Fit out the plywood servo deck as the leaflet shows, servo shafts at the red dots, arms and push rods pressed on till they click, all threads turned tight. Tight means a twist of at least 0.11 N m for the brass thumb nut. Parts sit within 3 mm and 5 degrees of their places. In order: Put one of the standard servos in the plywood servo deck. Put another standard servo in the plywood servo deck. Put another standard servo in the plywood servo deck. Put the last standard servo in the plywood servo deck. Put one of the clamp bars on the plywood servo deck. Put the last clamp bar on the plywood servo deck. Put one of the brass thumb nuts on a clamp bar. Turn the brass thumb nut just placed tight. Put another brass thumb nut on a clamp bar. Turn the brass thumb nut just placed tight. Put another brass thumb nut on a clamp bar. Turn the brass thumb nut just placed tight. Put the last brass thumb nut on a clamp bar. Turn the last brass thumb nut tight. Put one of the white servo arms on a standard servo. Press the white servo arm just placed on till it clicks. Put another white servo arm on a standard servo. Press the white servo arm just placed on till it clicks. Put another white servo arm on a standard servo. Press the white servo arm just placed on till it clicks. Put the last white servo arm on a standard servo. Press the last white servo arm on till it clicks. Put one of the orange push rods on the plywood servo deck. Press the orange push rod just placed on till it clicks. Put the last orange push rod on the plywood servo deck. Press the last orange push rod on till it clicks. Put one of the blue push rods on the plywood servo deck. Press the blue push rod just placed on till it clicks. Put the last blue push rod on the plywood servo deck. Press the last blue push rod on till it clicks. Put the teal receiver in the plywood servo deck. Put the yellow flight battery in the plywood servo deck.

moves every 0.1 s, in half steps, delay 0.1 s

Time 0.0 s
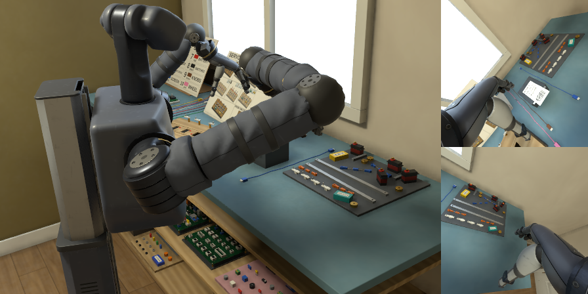C523 R547615549500600500598500519096t515488623i521606624m504606625r487607622l472604602e547567467 L507617650500600500402500482096t515512623i521394624m504394625r487393622l472396602e425622645

hold
R500496500 L500494500
R500484500e500484500 L500482500e500484500
R500466500e500466500 L500468500e498468499
R498454499e500456500 L498454499e500456500
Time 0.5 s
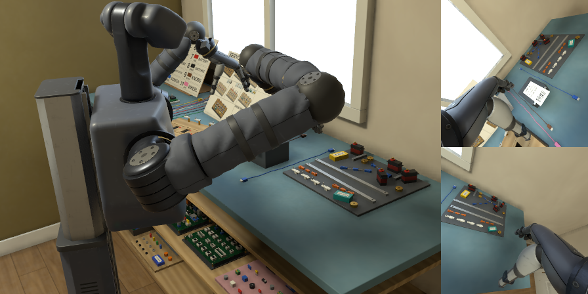C523 R547612549500600499598500519096t515488623i521606624m504606625r487607622l472604602e546566467 L507614650500600500402500482096t515512623i521394624m504394625r487393622l472396602e425620645

R498446499e498452499 L499446497e503452502
R501448498e498452499 L501448498e503452502
R501454498e500456500 L500454500e500454500
R500458500e500458500 L500458500e498458499
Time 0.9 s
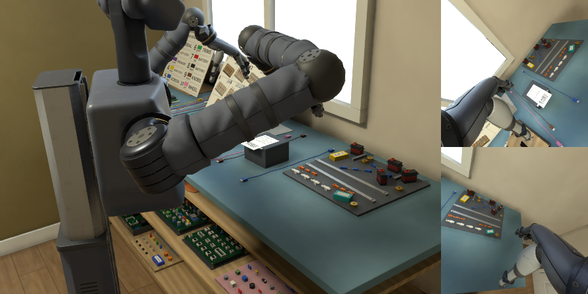C523 R547602549500600500598500519096t515488623i521606624m504606625r487607622l472604602e546556467 L507604650500600500402500482096t515512623i521394624m504394625r487393622l472396602e426610646

R500458500e500458500 L500458500e500458500
R500458500e500458500 L500458500e500458500
R500462500e500460500 L500462500e498460499
R500474500e503466499 L500474500e493468496
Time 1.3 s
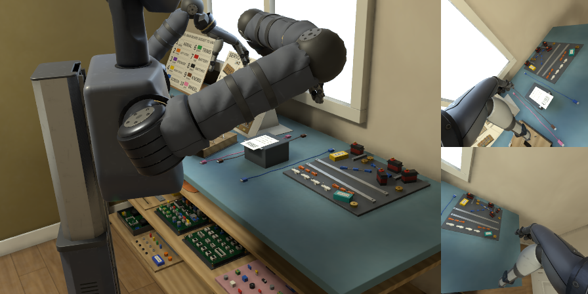C523 R547592549500600499598500519096t515488623i521606624m504606625r487607622l472604602e546546467 L507594650500600500402500482096t515512623i521394624m504394625r487393622l472396602e425601646

hold
hold
hold
hold
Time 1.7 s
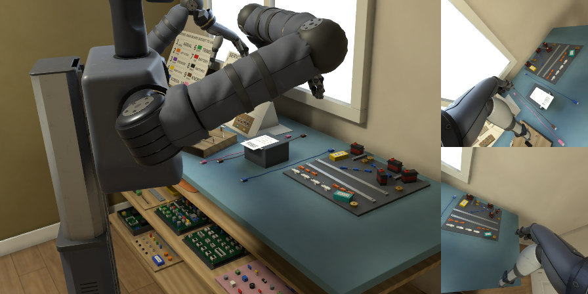C523 R547590549500600500598500519096t515488623i521606624m504606625r487607622l472604602e547542467 L507592650500600500402500482096t515512623i521394624m504394625r487393622l472396602e424597645

hold
hold
B500500495
B500500487
B500500477
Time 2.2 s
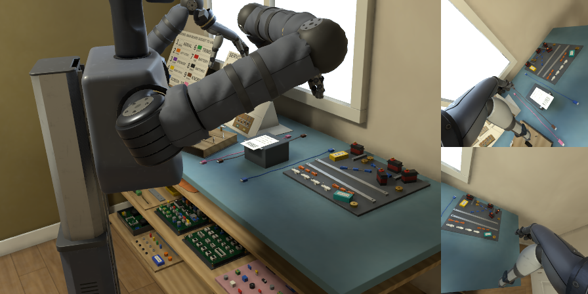C523 R547590549500600500598500518096t515488623i521606624m504606625r487607622l472604602e546542467 L508592650500600500402500482096t515512623i521394624m504394625r487393622l472396602e425597645

R502500497 L502498497 B501500469
B501500461
R500500496 B501500453
L501500498 B501500446
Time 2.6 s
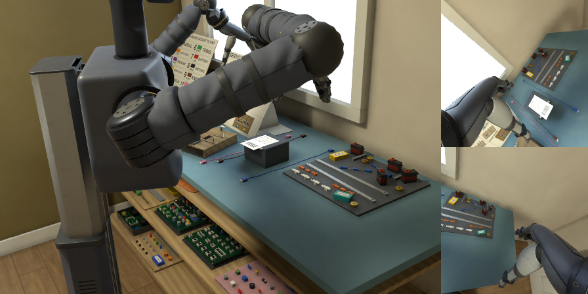C523 R550590540500600499600500510096t515488623i521606624m504606625r487607622l472604602e542542458 L520592644500600500400500491096t515512623i521394624m504394625r487393622l472396602e437597646

B501500440
B501500434
L502498497 B502500429
B502500424
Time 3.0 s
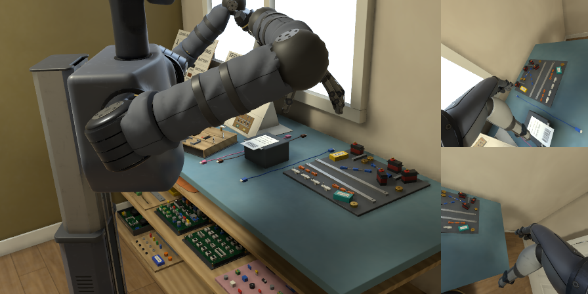C523 R554590520500600499600500492096t515488623i521606624m504606625r487607622l472604602e532542441 L542592628500600500400500508096t515512623i521394624m504394625r487393622l472396602e461597646

R502500497 B502500421
B501500419
B502500417
B502500416
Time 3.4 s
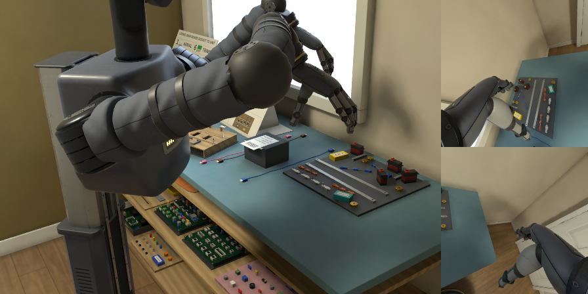C523 R554590494500600499595500469096t515488623i521606624m504606625r487607622l472604602e514542422 L568592602500600500405500531096t515512623i521394624m504394625r487393622l472396602e493596638

B502500416
B501500418
B502500420
B502500423
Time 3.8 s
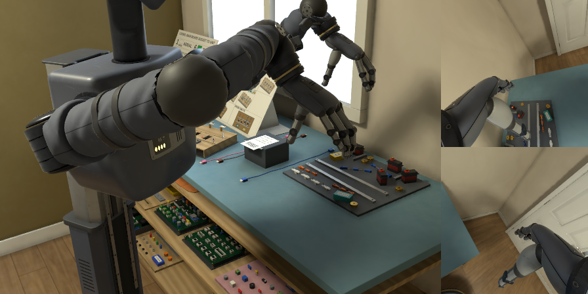C523 R547590467500600499585500447096t515488623i521606624m504606625r487607622l472604602e491542408 L587592568500600500416500554096t515512623i521394624m504394625r487393622l472396602e523596622

B501500427
B501500432
L499500502 B502500438
B502500444
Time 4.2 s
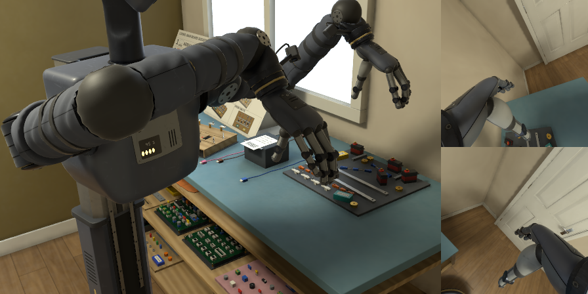C523 R536590446500600499571500430096t515488623i521606624m504606625r487607622l472604602e467542400 L597592535500600500429500571096t515512623i521394624m504394625r487393622l472396602e546596602

B501500451
R501500503 L499500502 B500500459
B500500467
B501500475
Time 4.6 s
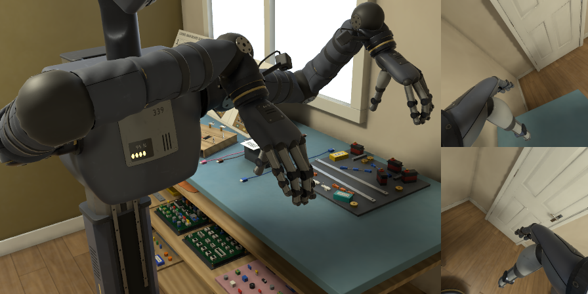C523 R525590433500600500560500420096t515488623i521606624m504606625r487607622l472604602e451542398 L599592512500600500441500581096t515512623i521394624m504394625r487393622l472396602e559596585

L501500503 B501500484
R502500501 L501500503 B500500493
B493500496
B479500494
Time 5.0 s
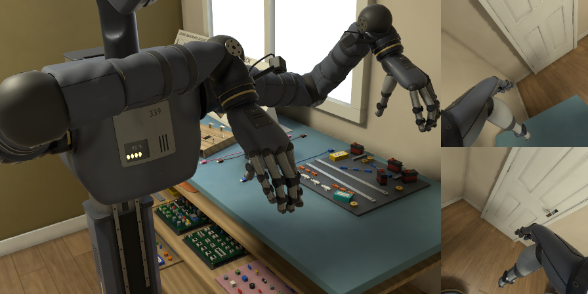C523 R521590429500600500555500417096t515488623i521606624m504606625r487607622l472604602e445542398 L599592504500600500445500584096t515512623i521394624m504394625r487393622l472396602e563597579

B463500490
B454500487
B453501486
B459500487
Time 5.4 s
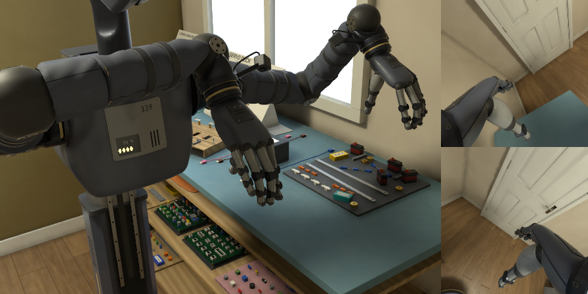C523 R515590436499600500553500415096t515488623i521606624m504606625r487607622l472604602e435542409 L594592510499600500447499585096t515512623i521394624m504394625r487393622l472396602e557597587

B473500492
B489500497
hold
hold
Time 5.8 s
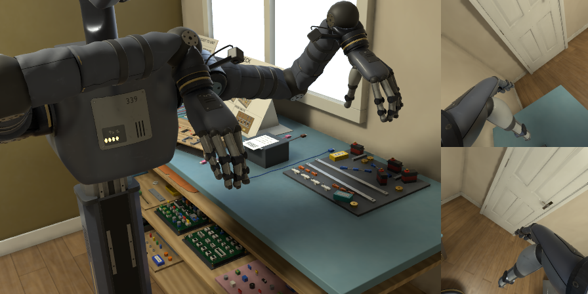C523 R503589448500600499551499414096t515488623i521606624m504606625r487607622l472604602e426542420 L584591519500600500450500586096t515512623i521394624m504394625r487393622l472396602e553597594

hold
hold
hold
hold
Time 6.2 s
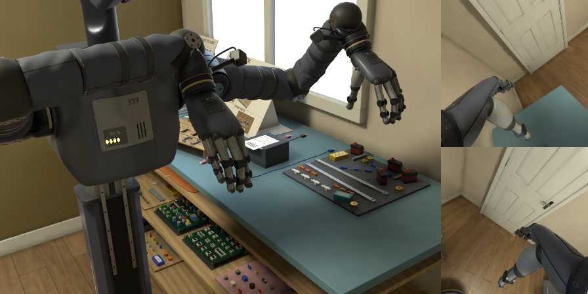C523 R503590447500600499551500414096t515488623i521606624m504606625r487607622l472604602e426542420 L585592518500600500450500586096t515512623i521394624m504394625r487393622l472396602e553597594

hold
hold
hold
hold
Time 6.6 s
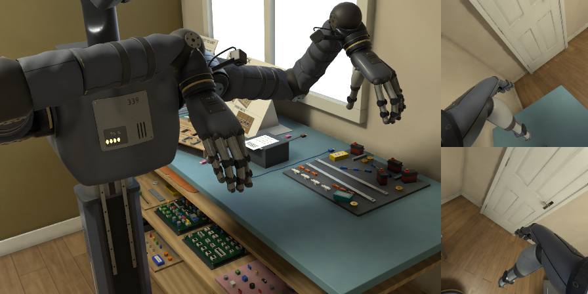C523 R504590447500600500551500414096t515488623i521606624m504606625r487607622l472604602e426542420 L585592518500600500450500586096t515512623i521394624m504394625r487393622l472396602e553597594

Lr500504501
Li501500500m501500500r500524499l501512505
Li502500500m502500500r501558481l505543504
Lr502560455l507563481
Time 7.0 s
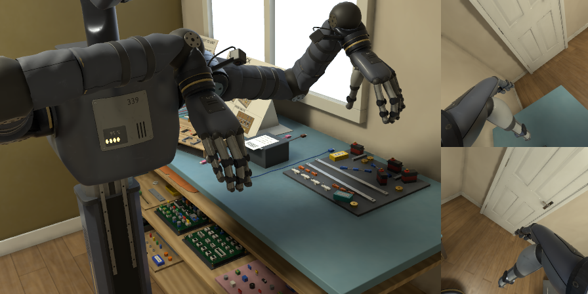C523 R504590447500600499551500414096t515488623i521606624m504606625r487607622l472604602e426542420 L585592518500600500450500586096t515512623i521394624m504394625r487400622l472398603e553597594

Li502500500r502539450l505551457
Lr502512466l503524457
Lr501501488l501503476
Ll500499491
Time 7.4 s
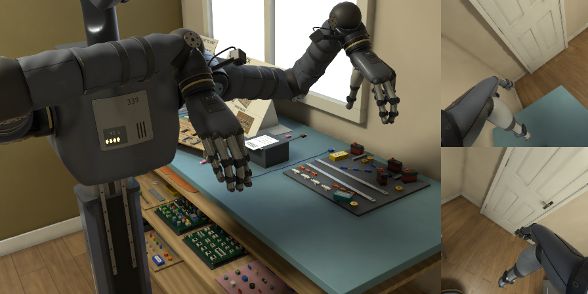C523 R503590447500600499551500414096t515488623i521606624m504606625r487607622l472604602e426542420 L585592518500600500450500586096t515512623i524395624m506394625r489460573l478463569e553597594

L501502503500498500500t500495501i500509501m500506500r500500496l500499495
L506508513500494500500t500488501i500515501m500512500l500499497
L513520529500490500500i500514500m500512500
L524534550500482500500t500487500i500511500m500512500
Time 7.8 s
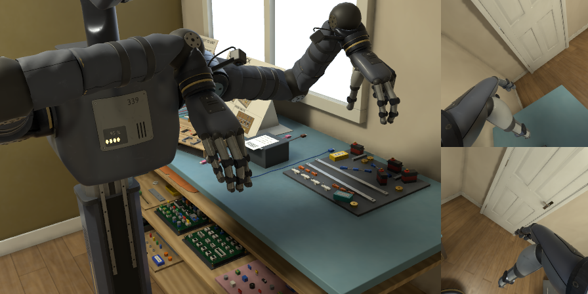C523 R503590447500600499551500414096t515488623i521606624m504606625r487607622l472604602e426542420 L585593519500600500448500585090t515507624i524403626m506399625r490460568l478461560e552598595

L534546567500474500500t500487500i500512500m500512500
L541558583500468500500t500486500i500513500m500512500
L546564594500464500500t500487500i500512500m500512500
L546568598503462499500t500489500i500511500m500512500e441544525
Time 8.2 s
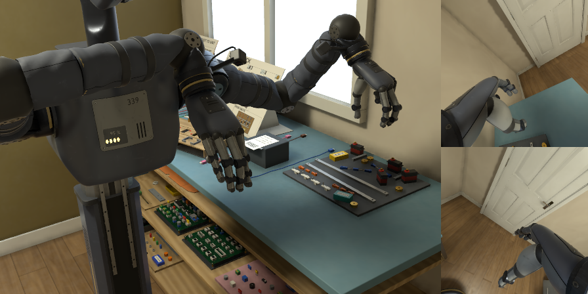C523 R504590447500600499551500414096t515488623i521606624m504606625r487607622l472604602e426542420 L592602533500600499434500575058t515491624i524419625m506415625r490460567l479461560e544608598

L546566598503460499500t500490500i500505500m500512500e442536523
L546566598501460498500t500493500i500504500m500505500e447532517
L549566597501462498500t500498500m500504500
L549568597501462498500t500501500i500501500m500501500
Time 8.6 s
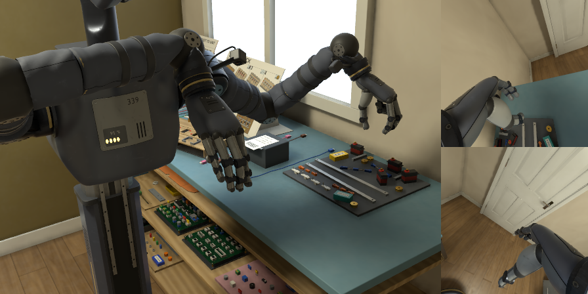C523 R503590447500600499551500414096t515488623i521606624m504606625r487607622l472604602e426542420 L602616554500600500415500553035t515478624i524429625m506428625r490460567l479461560e532617603

L549566597501462498500t500495499i500504499m500505499r500499498l500500499
L548566599501462498500t500501500i500501500m501500500r500500499l501500500
L547566596501462498500t500493499i500503499m500503499r500500499l500500499
L544566590501464498500t500500501i500498500m500499500r500500501l500500501
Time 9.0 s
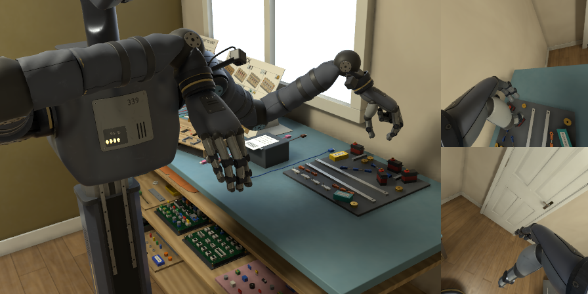C523 R504590447500600499551500414096t515488623i521606624m504606625r487607622l472604602e426542420 L613631575500600500404500527029t515476624i524432625m506431625r490460566l479461559e525622604

L540564580501468498500
L533558562501474498500i500498501
L523548542501482498500t500501500
L514534523501490498500
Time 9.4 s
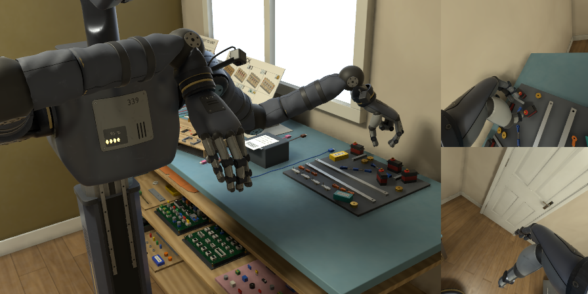C523 R504590447500600499551500414096t515488623i521606624m504606625r487607622l472604602e426542420 L621645592500600500400500504030t515476625i524430625m506431625r490460566l478461560e523625602

L506520509
L502508501
hold
hold
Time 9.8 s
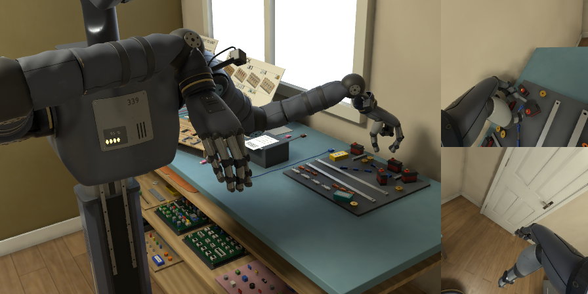C523 R504590447500600499551500414096t515488623i521606624m504606625r487607622l472604602e426542420 L623650596500600500400500499030t515476625i524430626m506431625r490460566l478461560e523626601

hold
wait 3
L500506500
L498514499
L498528499
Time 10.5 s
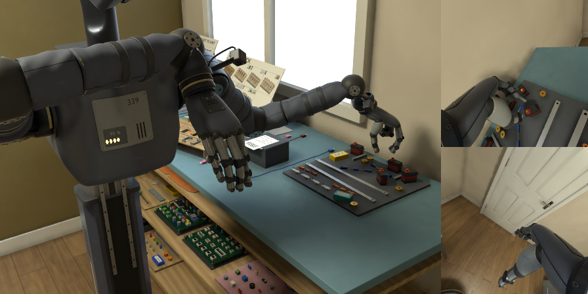C523 R503590447500600499551500414096t515488623i521606624m504606625r487607622l472604602e426542420 L623651596500600500400500499030t515476625i524430626m506431625r490460566l478461560e523626601

L498538499
L498542499e492506498
L498538499500498500500
L497530501
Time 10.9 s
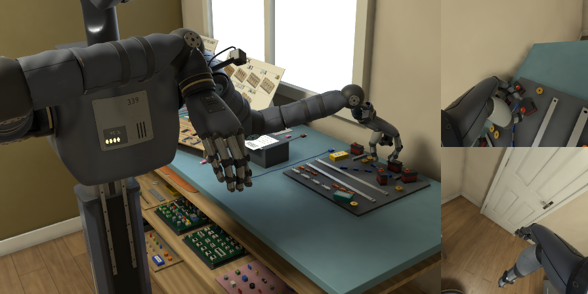C523 R504590447500600499551500414096t515488623i521606624m504606625r487607622l472604602e426542420 L623659595500600500400500499030t515476625i524430626m506431625r490460566l478461560e521628600

L498520499500500500500
L500510500
L500502500
hold
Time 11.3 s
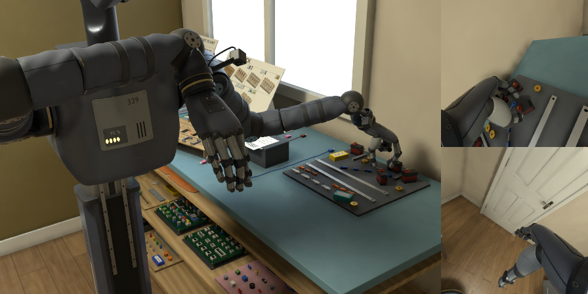C523 R504590447500600499551500414096t515488623i521606624m504606625r487607622l472604602e426542420 L622663595500600500400500499030t515476625i524430626m506431625r490460566l478461560e520629599

hold
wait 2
L500506500
L500514500
L499522502
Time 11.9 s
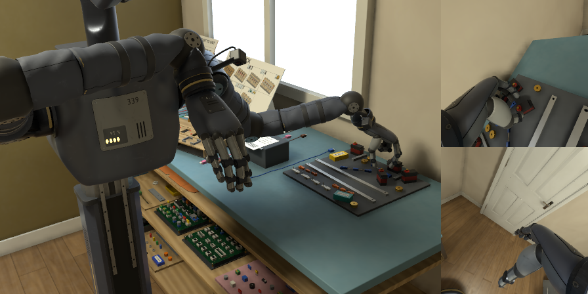C523 R503590447500600499551500414096t515488623i521606624m504606625r487607622l472604602e426542420 L622664595500600500400500499030t515476625i524430626m506431625r490460566l478461560e520629599

L499526502
L500526500
L501520498
L500512500
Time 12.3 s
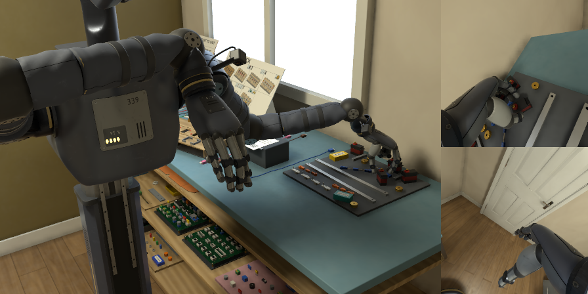C523 R503590447500600499551500414096t515488623i521606624m504606625r487607622l472604602e426542420 L623669595500600500400500499030t515476625i524430626m506431625r490460566l478461560e519631598

L498506499
L498502499
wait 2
Lt500494500i500506500m500504501
hold
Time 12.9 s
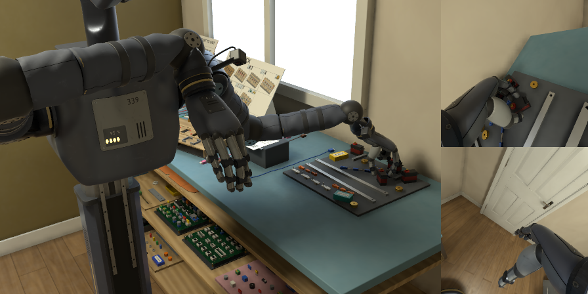C523 R503590447500600499551500414096t515488623i521606624m504606625r487607622l472604602e426542420 L622670595500600500400500499030t515476625i524430626m506431625r490460566l478461560e519631598

Li500506500m500505500
Lt500495500i500506500m500506500
Lt500496500i500506500m500506500
Lt500500499i500502500m500505500
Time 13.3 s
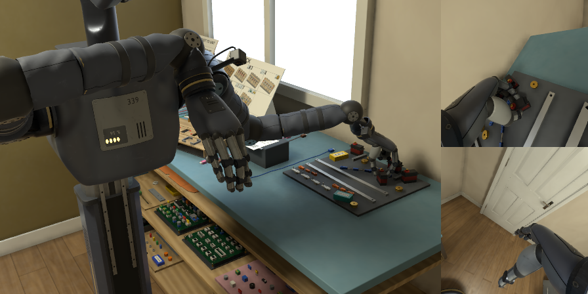C523 R503590447500600499551500414096t515488623i521606624m504606625r487607622l472604602e426542420 L622670595500600500400500499019t515470625i524437626m506436625r490460566l478461560e519631598

Lt500496499i499503499m500501499r500500499
Lt501491497i499504498m500502498r500500498l501500498
Lt501486496i499505498m500503497r500500497
Li499505498m500505498r500500497l501500497
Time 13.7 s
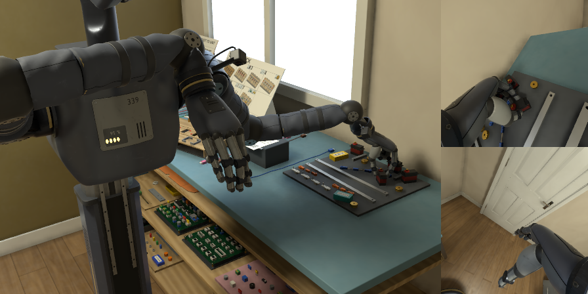C523 R504590447500600499551500414096t515488623i521606624m504606625r487607622l472604602e426542420 L622670595500600500400500499017t515470624i524439626m506438626r490460566l479461560e519631598

Lt501488497i499506498r500500497l501500497
Lr500500497
Lr500500497l500500498
Lr500500497l500500498
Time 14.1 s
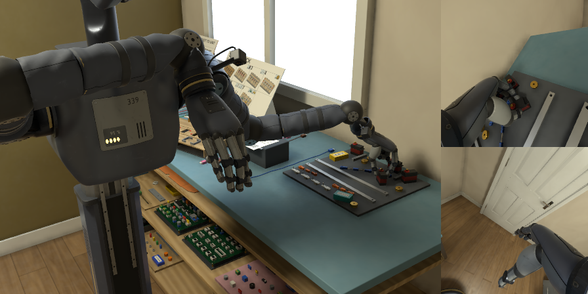C523 R504590447500600499551500414096t515488623i521606624m504606625r487607622l472604602e426542420 L622670595500600500400500499015t515469624i524438625m506438625r490460562l479461556e519631598

hold
L500498500r500499497l500499498
L500496500
L500490500
L500478500r500499498l500499498
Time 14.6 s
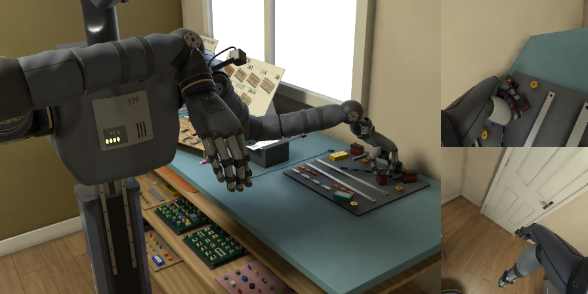C523 R504590447500600499551500414096t515488623i521606624m504606625r487607622l472604602e426542420 L622670595500600500400500499015t515469624i524438625m506438625r490459558l479460553e519631598

L500464500
L500450500
L497436505500498500500r499499499l500499499
L497428517502494501500
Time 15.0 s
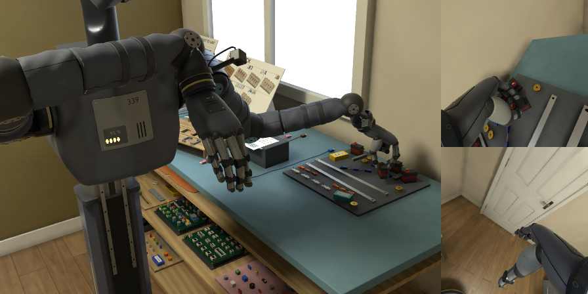C523 R504590447500600499551500414096t515488623i521606624m504606625r487607622l472604602e426542420 L623663595500600500400500499015t515469624i524438625m506438625r490459556l478459551e520629599

L495424532502486501500
L491426553499476502500
L486432573499466502500
L477440589500460500500
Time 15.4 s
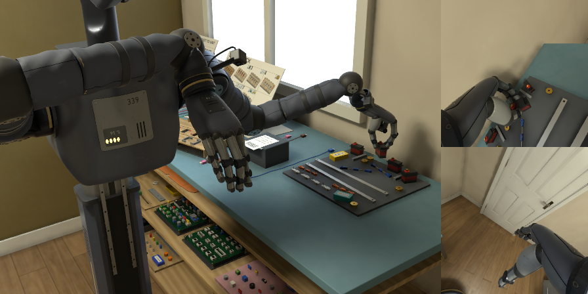C523 R504590447500600499551500414096t515488623i521606624m504606625r487607622l472604602e426542420 L621647602500600500401500488015t515469624i524438625m506438625r490458556l478458551e522625603

L462450594500456500500
L444462588500454500500
L425476581502452501500
L408488575502452501500
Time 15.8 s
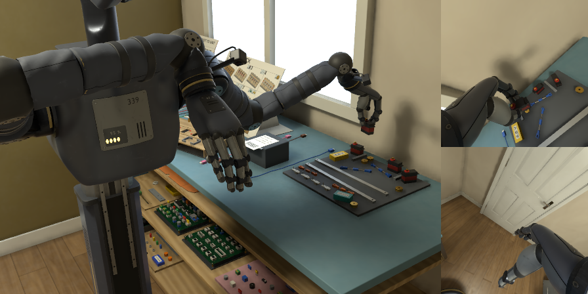C523 R504590447500600499551500414096t515488623i521606624m504606625r487607622l472604602e426542420 L615637619500600499408500462015t515469624i524438625m506438625r490458556l478458551e519622606

L398496572502454501500e434516512
L396498570500454500500e434514509
L395498569500454500500
L395500569501454503500
